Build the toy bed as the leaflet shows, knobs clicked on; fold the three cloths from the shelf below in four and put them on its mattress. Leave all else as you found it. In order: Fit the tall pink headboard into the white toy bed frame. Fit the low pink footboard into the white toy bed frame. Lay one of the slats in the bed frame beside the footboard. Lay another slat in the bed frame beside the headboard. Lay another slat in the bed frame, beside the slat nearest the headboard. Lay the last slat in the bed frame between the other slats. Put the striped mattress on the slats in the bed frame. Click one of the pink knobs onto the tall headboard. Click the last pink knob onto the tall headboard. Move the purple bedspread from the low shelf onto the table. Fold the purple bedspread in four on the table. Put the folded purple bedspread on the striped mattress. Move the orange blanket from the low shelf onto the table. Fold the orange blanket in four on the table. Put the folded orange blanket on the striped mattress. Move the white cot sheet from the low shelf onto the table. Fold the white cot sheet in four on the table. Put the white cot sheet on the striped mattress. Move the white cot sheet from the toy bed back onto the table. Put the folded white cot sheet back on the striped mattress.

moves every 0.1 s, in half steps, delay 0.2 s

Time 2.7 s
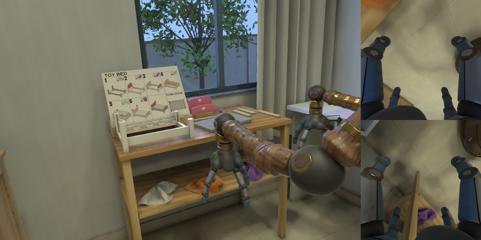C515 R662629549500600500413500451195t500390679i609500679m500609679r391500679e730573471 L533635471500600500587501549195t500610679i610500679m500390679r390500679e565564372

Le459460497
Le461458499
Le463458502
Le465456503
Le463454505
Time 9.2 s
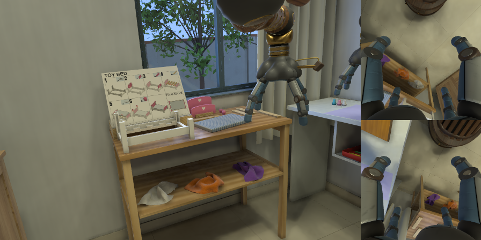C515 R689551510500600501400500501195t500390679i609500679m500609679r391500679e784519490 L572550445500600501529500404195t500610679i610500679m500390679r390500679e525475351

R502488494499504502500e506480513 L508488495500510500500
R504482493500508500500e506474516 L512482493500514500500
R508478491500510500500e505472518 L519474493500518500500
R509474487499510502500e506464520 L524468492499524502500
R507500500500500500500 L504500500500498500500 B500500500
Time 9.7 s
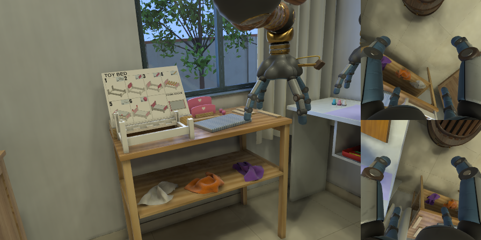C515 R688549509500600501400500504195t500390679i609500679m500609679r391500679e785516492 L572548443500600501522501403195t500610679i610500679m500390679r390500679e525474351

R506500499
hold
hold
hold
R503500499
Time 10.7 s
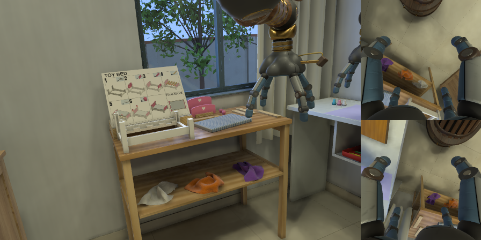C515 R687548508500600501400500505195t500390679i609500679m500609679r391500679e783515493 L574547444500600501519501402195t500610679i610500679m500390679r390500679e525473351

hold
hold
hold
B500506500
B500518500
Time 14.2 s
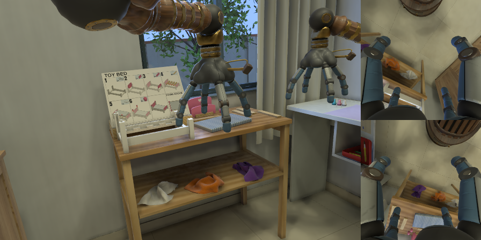C515 R630548498500600501400500507195t500390679i609500679m500609679r391500679e728515481 L517547436500600501517501402195t500610679i610500679m500390679r390500679e468473343

B546519493
B548519492
B550520492
B552521492
B552521492
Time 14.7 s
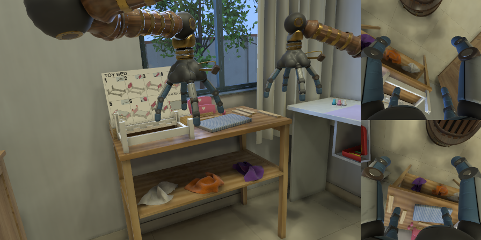C515 R614548516500600501401500510195t500390679i609500679m500609679r391500679e711515496 L499547457501600501515501401195t500610679i610500679m500390679r390500679e447473365

B552520492
B552520492
B552521492
B551521492
B549519492
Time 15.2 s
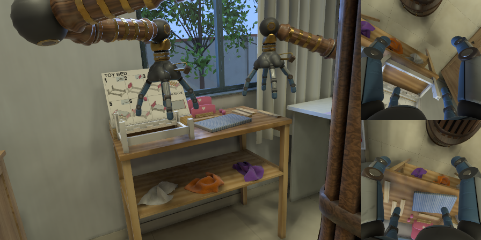C515 R597548535500600501401500513195t500390679i609500679m500609679r391500679e692515514 L480547479501600501512501401195t500610679i610500679m500390679r390500679e424473391

B546518493
B544518493
B542517493
B538515494
B534514495
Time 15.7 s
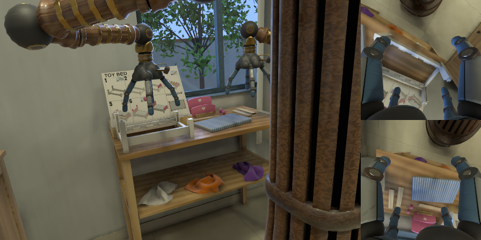C515 R579548556500600501401500516195t500390679i609500679m500609679r391500679e675515531 L461547504501600501509501400195t500610679i610500679m500390679r390500679e404473415

B531513495
B527511496
B522509497
B517507497
B512505498
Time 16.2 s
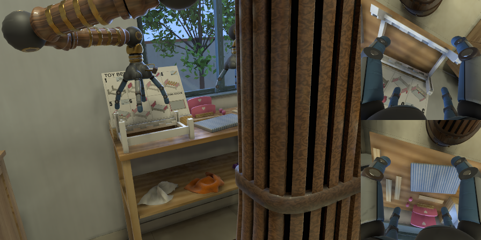C515 R569548569501600501402500518195t500390679i609500679m500609679r391500679e663515543 L449547520501600501507500400195t500610679i610500679m500390679r390500679e390473433

B508503499
hold
hold
hold
hold
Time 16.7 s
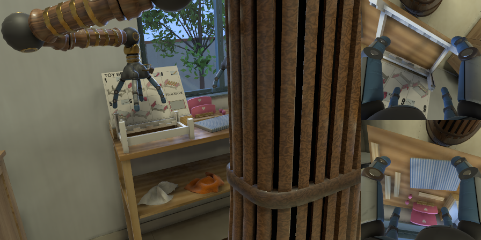C515 R566548573501600501402500518195t500390679i609500679m500609679r391500679e660515547 L446547524501600501506500400195t500610679i610500679m500390679r390500679e386473439

hold
R503500499e504490505 L510500504500502500500t500497500i497500500m500503500r503500500
R507498500e512480508 L523498508500506500500t500492500i491500500m500509500r509500500
R511498502500502500500e517476506 L537496512500508500500t500488500i488500500m500512500r512500500
R515500502e518476505 L546496517500510500500t500490500i489500500m500511500r511500500
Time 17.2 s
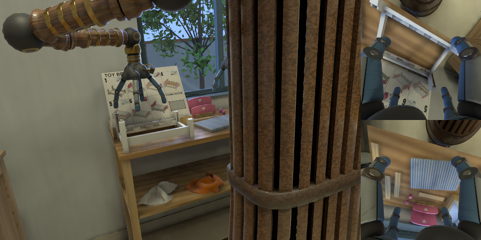C515 R566548573501600501402500518195t500390679i609500679m500609679r391500679e660514547 L448547525501600501505501400195t500607679i607500679m500393679r393500679e386473440

R517500504500504500500e519476503 L559496523500514500500t500493500i489500500m500511500r511500500
R519498503e523476501 L568498527500516500500t500495500i489500500m500511500r511500500
R521498504499504502500e524474499 L572498529502516501500t500495500i489500500m500511500r511500500
R521498504499504502500e523476498 L572496529502518501500t500493500i489500500m500511500r511500500
R518496505500504500500e522474500 L573496527500518500500t500492500i489500500m500511500r511500500
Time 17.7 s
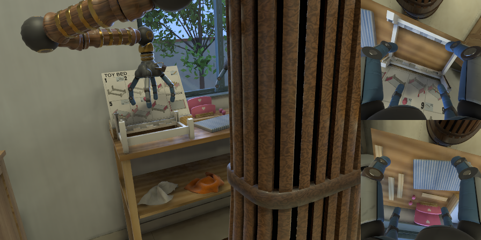C515 R570548574501600501402501521195t500390679i609500679m500609679r391500679e666507548 L461547530501600500494500400164t500594679i590500679m500410679r410500679e389474454

R517498504500504500500e519474500 L571496526500516500500t500492500i489500500m500511500r511500500
R518500505e522474500 L570496528500516500500t500491500i488500500m500512500r512500500
R519498503500502500500e522474500 L570496528501518498500t500491500i488500500m500512500r512500500
R519496503500504500500e520472499 L570496528501518498500t500491500i488500500m500512500r512500500
R519498503500504500500e518474497 L570496528500516500500t500491500i488500500m500512500r512500500
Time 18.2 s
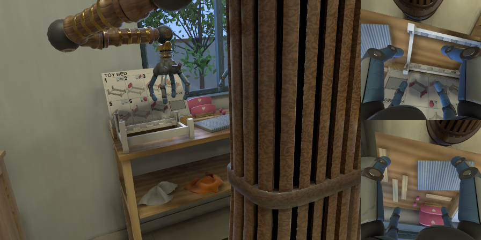C515 R576548576501600500403500524195t500390679i609500679m500609679r391500679e672500547 L483546539500600500476500403131t500580679i571500679m500429679r429500679e398474476

R518498505500504500500e517474499 L568498531500516500500t500490500i488500500m500512500r512500500
R517498504500504500500e517474499 L563498535501516498500t500488500i488500500m500512500r512500500
R517498504500504500500e518474497 L557498541503514499500t500488500i487500500m500513500r513500500
R518498502e518472497 L553498543503512499500t500488500i487500500m500513500r513500500
R519498503500504500500e518470497 L548496547t500487500i493500500m500507500r507500500
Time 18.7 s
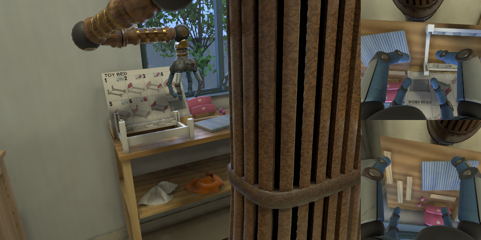C515 R581548578501600500404501528195t500390679i609500679m500609679r391500679e678493546 L501545549500600499461499408095t500563679i552500679m500448679r448500679e411474495

R517496504e517474496 L545496552501502498500t500487500i494500500m500506500r506500500
R517498504500504500500e513484494 L539498558t500487500
R517498504500504500500 L536500563t500495498i489500497m500511497r510500497
R517498504500504500500 L535498565t500498500i499500500m500501500r501500500
R517498504500504500500 L535498565t500498500i501500500m500499500r499500500
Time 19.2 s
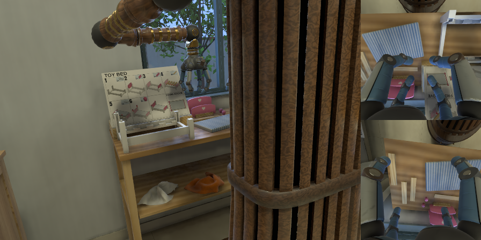C515 R586548579501600500405500532195t500390679i609500679m500609679r391500679e683486544 L514545565500600499457499409063t500542679i540500679m500460679r459500679e424473509

R519498503500504500500 L532498565
R519498503500504500500 L532500565e556488538
R517498504 L532498565e559486538
R517498504500504500500 L532498565
R517496504 L525500566
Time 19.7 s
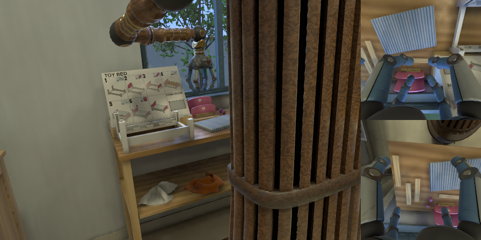C515 R591548581500600500406500535195t500390679i609500679m500609679r391500679e687486541 L523545582500600499458499409060t500540679i539500679m500461679r460500679e439472519

R518498502500504500500 L519504567
R518498502 L510508566
R517498504500504500500 L503510566
R517498504 L494514565e555496521
R517498504503504499500 L487518565
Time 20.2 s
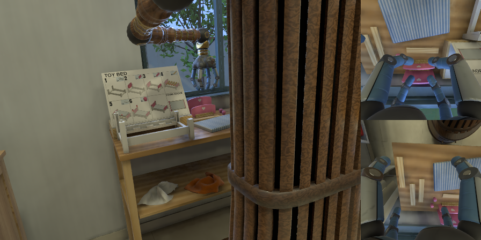C515 R596548582500600500407500538195t500390679i609500679m500609679r391500679e690486538 L530547601500600499457499409060t500540679i539500679m500460679r460500679e456471527

R517498504503504499500 L480520565
R516498501500504500500 L476522563
R515496502 L476520556503500502500
R512498503500502500500 L478518545
R509498501e504494498 L484512532
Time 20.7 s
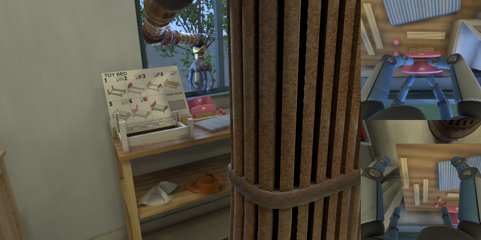C515 R601548584500600500409500541195t500390679i609500679m500609679r391500679e692485534 L527552619501600499457499409060t500540679i540500679m500460679r460500679e471472532

R506498499500502500500 L486508522
L491502511
hold
hold
hold
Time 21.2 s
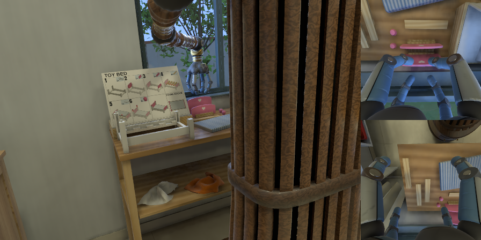C515 R603548585500600500409500543195t500390679i609500679m500609679r391500679e694484533 L523555628500600499457499410060t500540679i540500679m500460679r460500679e481473533

hold
L499498494
R499496494 L498496492
hold
hold
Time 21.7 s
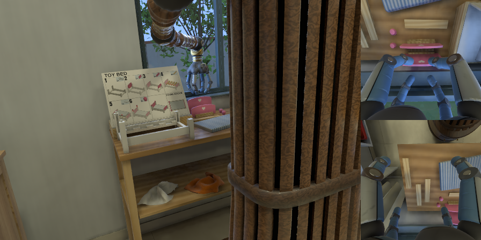C515 R603548585500600500409500543195t500390679i609500679m500609679r391500679e694484533 L523555628500600500458500409060t500540679i540500679m500460679r460500679e480473533

hold
L497506498
L496518500
L496530502500498500500
L497538501
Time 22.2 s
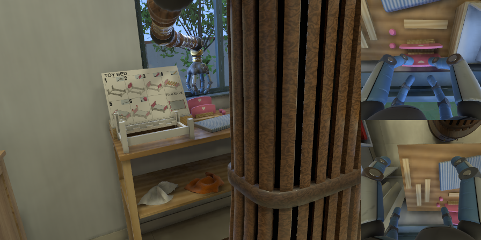C515 R603548584500600500409500543195t500390679i609500679m500609679r391500679e694484533 L522556628500600500458500409060t500540679i540500679m500460679r460500679e480473533

L497544498
L498542496
L498534496
L496536495m498495502
L497528498m497493503r493496503
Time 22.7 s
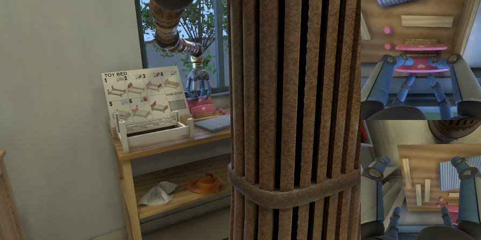C515 R603548584500600500409500543195t500390679i609500679m500609679r391500679e694484533 L522565629499600501458500409055t500540679i540500679m502465676r464503676e484478533

Lm495490504r491494504
Lm495488505r489493505
Lm494486506r488493505
L493520500t500497500i498500500m495491505r493493504
L489530502493498496500t500495500i495500500m497497503r498495503
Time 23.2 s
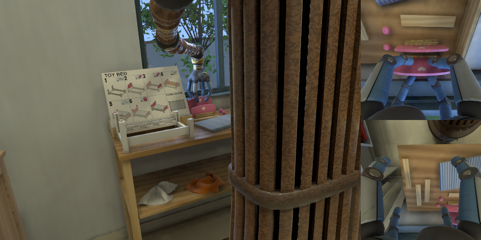C515 R603548584500600500409500543195t500390679i609500679m500609679r391500679e694485533 L523567629499600502458501409052t500540679i539500679m503468676r467505676e485479532

L486538503490498496500t500495500m497498503r499494503
L487540499t500495500i495500500m495498503r498493503
L489534495492500497500t500495500i495500500m492496504r496491504
Lt500495500i495500500m492495505r496491504
Lt500495500i495500500m492495505r496490505
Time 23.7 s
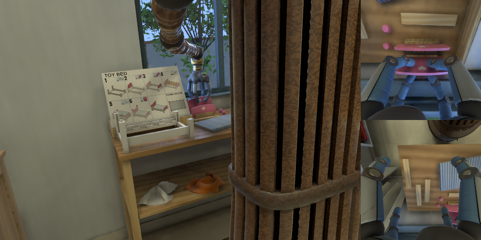C515 R604548584500600500410500543195t500390679i609500679m500609679r391500679e693485533 L523569630500600501459501409037t500533679i534500679m508477674r475510674e489480533

Lt500495500i495500500m491496505r496490505
Lt500495500i495500500m490497504r497490504
L492532490t500495500i495500500m490499503r498490503
Lt500499500i495500500m490500503r499490503
Lt500501500i494500500m490495503r495490503
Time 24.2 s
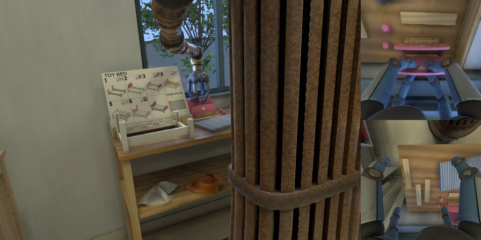C515 R603548584500600500409500543195t500390679i609500679m500609679r391500679e693485533 L522568631500600501459501409027t500525679i527500679m510479676r478510676e489480533

Lt500495498i494500497m490501500r500490500
L492530490t500493497i492500495m493505497r504493498
L492522490494500498500t500498500i499500499m498501500r501497500
L494510487t500503501i503499501m500499501r499500501e509498501
L496498488496500500500t500504500i504499501m500498501r498500501
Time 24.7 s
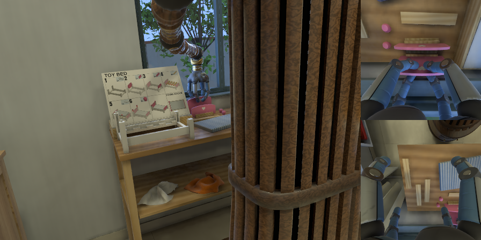C515 R603548584500600500409500543195t500390679i609500679m500609679r391500679e693485533 L522569631500600501459501409024t500523679i522502678m510480676r479510675e489480533

L499490487t500504500i504499501m500497501r497501501
L500488488t500503500i504499501m500496501r496501501
L501488491498500499500t500504500i505499500m499495500r495499500
Lt500502500m495495501r496495501
Li502500499m493496501r496493502
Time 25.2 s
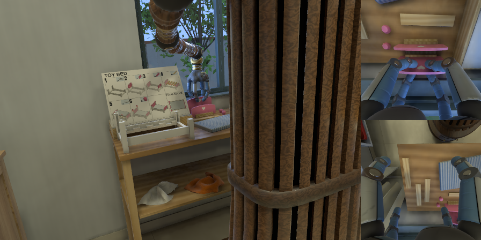C515 R603548584500600500409500542195t500390679i609500679m500609679r391500679e694484533 L522567630500600500459500409033t500528679i528501680m510476678r476510677e485478533

L498500496t500496499i495500499m492501501r499492502
Lt500494500m495504501r503495502
L498502496i495500500r504496501
Lt500495500i496500500m498504500r505498500
Lt500495500i496500500m499505500r505498500
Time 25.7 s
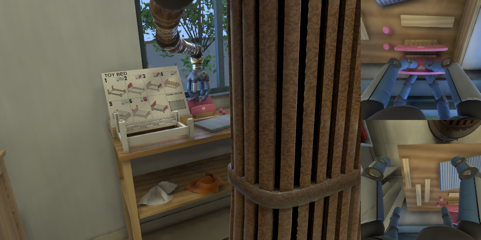C515 R603548584500600500409500543195t500390679i609500679m500609679r391500679e694484533 L522567629500600500459500409031t500525679i526500679m502475679r474502679e485478533

Lt500495500i495500500m499505500r505499500
Lt500495500i495500500m499505500r505499500
Lt500495500i495500500m499505500r506500500
Lt500495500i495500500m500505500r506500500
Lt500500499i495500500m500501500r501500500
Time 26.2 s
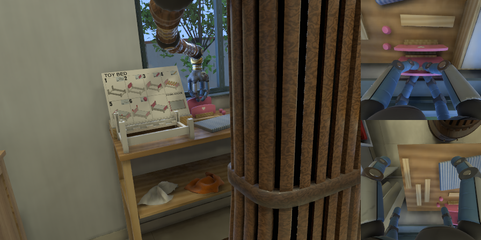C515 R603548584500600500409500543195t500390679i609500679m500609679r391500679e694484533 L522568629500600500459500409017t500518679i520500679m500482679r481500679e485478533

Lt500495497i494500497m500507496r507500496
Lt500487493i484499490m501518489r518501489
Lt500481489i476499483m501527483r528501482
L499496494t500481488i476498483m502527482r529503481
L499492494i479496485m503527482r527504481
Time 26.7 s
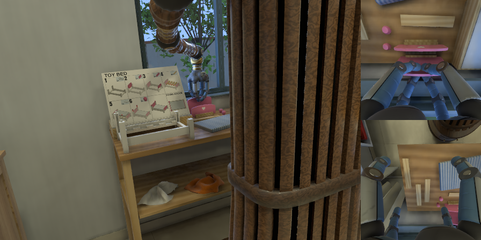C515 R603548584500600500409500543195t500390679i609500679m500609679r391500679e694484533 L522568629500600500459500409009t500514678i513502677m498485678r485498678e485478533

L499486494i480496487r527505482
L499480494i480495487m504526482
L499476497
L499474497i480494487r527506481
L499474494
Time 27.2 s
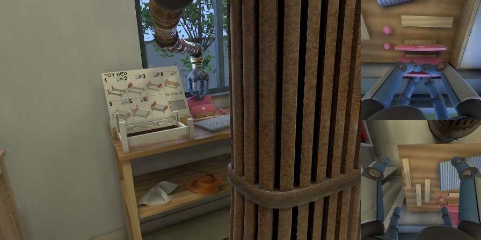C515 R603548584500600500409500543195t500390679i609500679m500609679r391500679e694484533 L522565629500600500459500409008t500514678i512503676m498486678r486497678e484477533

L499480494i480493487r527507481
L498486496
L498492496t499482489r527508481
hold
Li481492487m504526482r527509481
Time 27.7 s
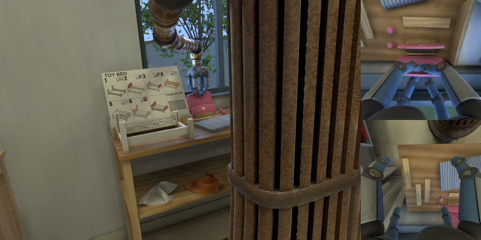C515 R603548584500600500409500543195t500390679i609500679m500609679r391500679e694484533 L522560629500600500459500409008t500514678i512503676m498486677r486497678e482475533

hold
L500496496
L500488496t499482489i481491488m505526482r527510481
L499476494
L498464496t499482489i481490488r527511481
L499456494e506474506
L500448488t499482489i481489488r527512481
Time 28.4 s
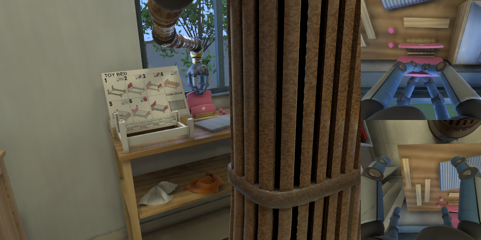C515 R603548584500600500409500543195t500390679i609500679m500609679r391500679e694484533 L522557629500600500459500409008t500514678i512502676m498486677r486497678e481474533

L502446482t499482489
L506456468500492500500t499482489
L507466455498486499500t499482489i481488488m506526482r527513481
L508476443498484499500t498482488
L510482435498482499500t498482488r527513480e452500486
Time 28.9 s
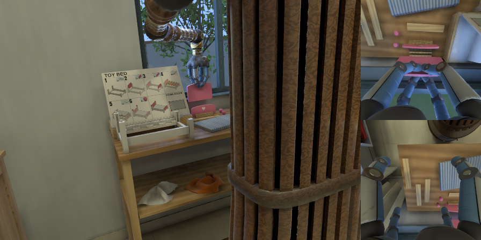C515 R603548584500600500409500543195t500390679i609500679m500609679r391500679e694484533 L523545624499600501463500407008t500514678i512502676m498486677r486498678e474468533

L513486432498482499500t498482488i481487487r527514480e456500486
L513486432498482499500t498482488e463502488
L513488432498482499500t498482488e467504488
L513488432498482499500t498482488r527515480e468506487
L511486434498482499500t498482489i482486488e473502490
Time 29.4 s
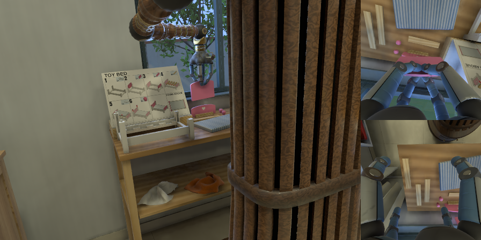C515 R603548584500600500409500542195t500390679i609500679m500609679r391500679e694484533 L527540607500600501479501402007t500513678i512502676m498486678r486498678e458467529

L509486434498480499500t498482489
L506486435497482501500t498482489i482485488m507527482
L500486436496482500500t498482488r528516480
L489488439497480498500t498482488
L480490442498480499500t498482489
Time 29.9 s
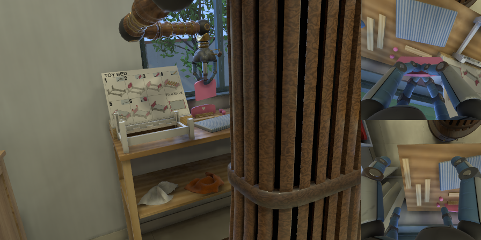C515 R603548584500600500409500543195t500390679i609500679m500609679r391500679e694485533 L529537592499600501494501400008t500514678i512502676m498486678r486498678e448468525

L471492446498480499500t498482489e458502476
L462492447498478499500t498482488e457496475
L457490449497478501500t498482488e455502471
L454492449497480501500t498482488m508527481e454508468
L454492449498480499500t497482488e453506465
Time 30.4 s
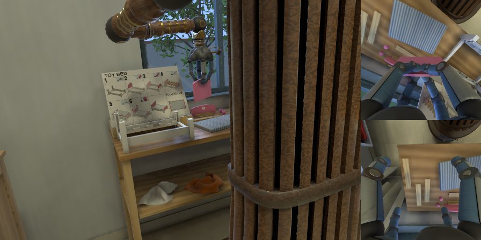C515 R603548584500600500409500542195t500390679i609500679m500609679r391500679e694484533 L522535575500600501516501401008t500514678i512502676m498486678r486498678e436468518

L454492449500478500500t497482488
L454490449499478502500t497482488
L454490449497480501500t497482488
L453492451498480499500t497482488
L453492451498478499500t497482488e456498458
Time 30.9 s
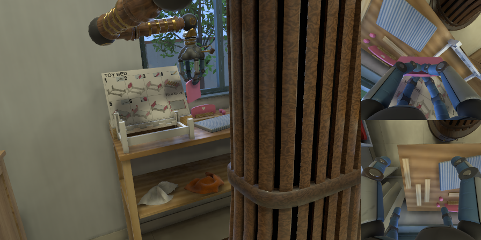C515 R603548584500600500409500542195t500390679i609500679m500609679r391500679e694484533 L509533562500600501536501407008t500514678i512502676m498486678r486498678e422470508

L454492449497478501500t497482488
L453490451499480502500t497482488
L452490453500480500500t497482488m509527481
L448492455498480499500t497482488
L446496458497482501500t497482488
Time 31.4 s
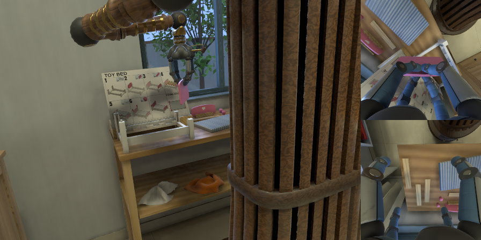C515 R603548584500600500409500542195t500390679i609500679m500609679r391500679e694485533 L497531549500600501553501415008t500514678i512502676m498486678r486498678e410470495

L445496463499484502500t497482488e463500446
L443496466500486500500t497482488e464496441
L440498471500486500500t497482488e465498440
L437500472497488501500t497482488
L436498473497488501500t497482488
